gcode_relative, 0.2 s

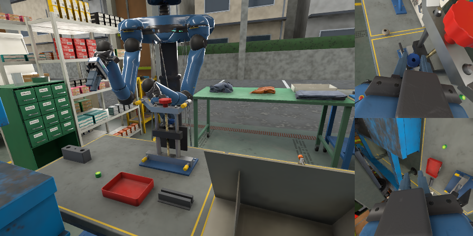R 622 -263 1122, 73 -6 -68, -68 6 -73, 22. L 568 57 948, 59 51 -62, 68 -73 5, 34. Base. Camera 1414 147 1231, -95 -6 -31, -5 100 -4

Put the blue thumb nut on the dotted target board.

T2 G91 G1 X0.0 Y-0.1 Z-4.3 A0.0 B0.0 C0.0 S0.2
